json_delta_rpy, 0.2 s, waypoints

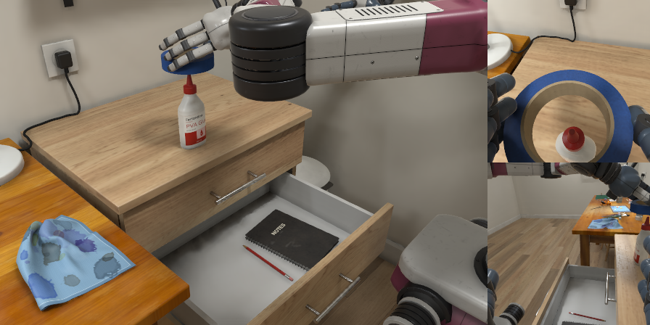R 563 -73 531, -26 96 -9, 96 27 1, 126, tips 0 -75 145, 23 74 147, 0 74 147, -23 74 147. L 715 328 517, 79 29 -54, 25 -96 -15, 99, tips 0 61 145, 23 -56 147, 0 -55 147, -23 -60 147. Camera -9 906 800, 59 -62 -52, -72 -70 0

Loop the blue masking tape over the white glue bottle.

{"right": {"position": {"x": 0.0, "y": 0.1, "z": -0.2}}, "left": {"position": {"x": 0.0, "y": 0.0, "z": -1.5}, "grip": 0.78, "thumb": {"thumb_x": 0.0, "thumb_y": -2.5, "thumb_z": 0.5}, "index": {"index_x": 0.0, "index_y": -1.0, "index_z": -1.0}, "middle": {"middle_x": 0.0, "middle_y": -1.0, "middle_z": 0.0}, "ring": {"ring_x": 0.0, "ring_y": 4.8, "ring_z": 0.5}}}
